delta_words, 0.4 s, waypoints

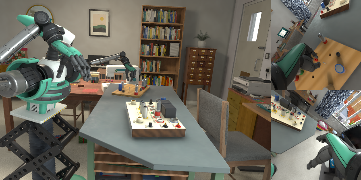R -231 145 753, 1 100 0, 99 -1 -15, 96, tips 15 -12 123, 21 106 124, 4 106 125, -13 107 122, -28 104 102. L -30 324 1649, 0 100 -1, -78 0 62, 7, tips 15 -30 124, 16 -60 125, 6 -44 73, -10 -40 65, -21 -39 59. Base. Camera 433, 1 24 97, 100 -5 0

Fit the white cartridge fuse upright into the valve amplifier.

R right 1 down 1 near 1 tipaway 0 L down 4 close 6t500496499i500503499m500500497r500500497l500500497 B500500500
